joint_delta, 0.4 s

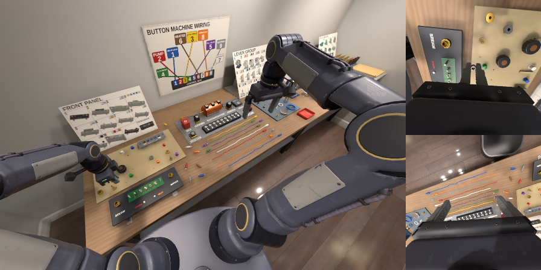R joints 25 2 19 82 -21 94 -8, 380 -366 355, 0 0 -100, 0 100 0, 110. L joints 11 20 6 112 -30 50 -61, 406 272 111, 0 1 -100, 97 24 0, 11. Torso joints 494. Base. Camera 46 -24 705, 62 -20 -75, -31 -95 0

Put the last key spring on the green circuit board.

R500501500499500500500500 L429463513637471444637489 B500500500
